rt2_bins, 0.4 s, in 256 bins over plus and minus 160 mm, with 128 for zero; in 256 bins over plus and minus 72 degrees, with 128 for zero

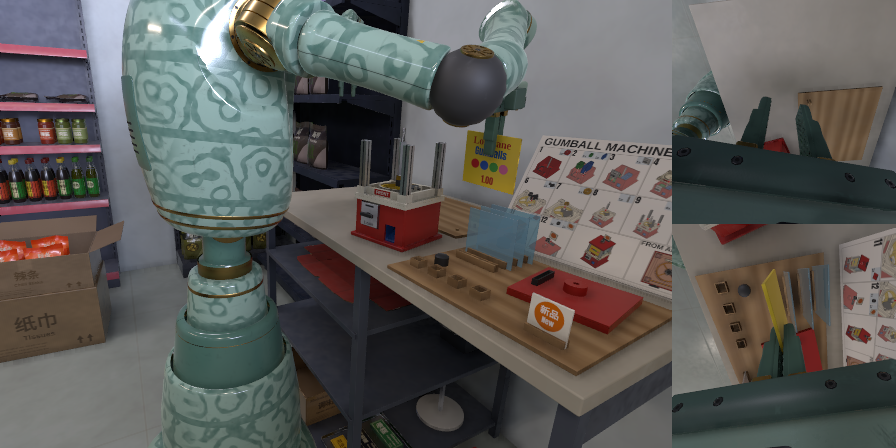R 456 -339 1072, 11 8 -99, 99 12 12, 2. L 507 339 1186, 0 0 -100, 95 -30 0, 30. Base. Camera -174 -877 1143, 45 84 -29, 88 -47 3

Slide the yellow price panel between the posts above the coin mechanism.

0 110 165 185 132 128 133 254 128 128 128 128 128 128 186 128 128 128
